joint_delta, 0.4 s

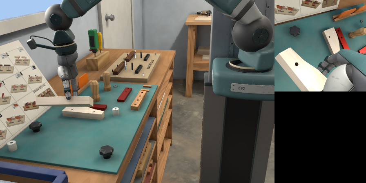R joints 73 40 81 62 86, 263 -550 955, 54 29 -79, -76 -24 -61, 47, tips 15 15 124, 24 76 125, 7 78 125. Torso joints 636. Base. Camera 932 -167 1284, -89 -23 -39, -24 97 -3

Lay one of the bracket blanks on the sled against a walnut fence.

R502483527428335485t502528494i498487497m499486496 B500500500
